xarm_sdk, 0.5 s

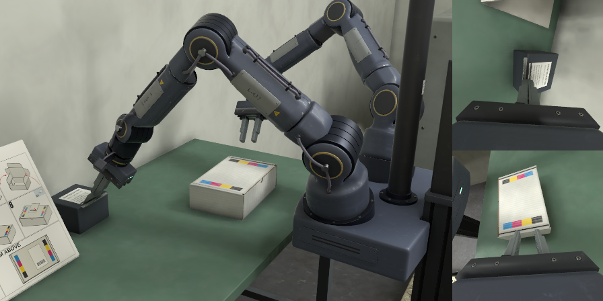R 491 -148 914, -19 63 -75, 98 9 -17, 30. L 630 349 883, 56 7 -83, 82 11 56, 0. Base. Camera -389 1267 1483, 53 -78 -34, -82 -57 1
right.set_servo_cartesian([491.1, -148.1, 913.8, -167.0, -39.3, 87.2])
right.set_gripper_position(229)
left.set_servo_cartesian([630.1, 349.2, 883.1, 145.9, 0.1, 97.6])
left.set_gripper_position(2)
base.move(0.0, 0.0, 0.0)

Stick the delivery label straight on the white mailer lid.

right.set_servo_cartesian([489.7, -148.1, 914.8, -167.0, -39.4, 87.2])
left.set_servo_cartesian([637.6, 349.7, 915.2, 146.9, 0.1, 97.5])
left.set_gripper_position(1)
base.move(-0.3, 0.0, 0.0)
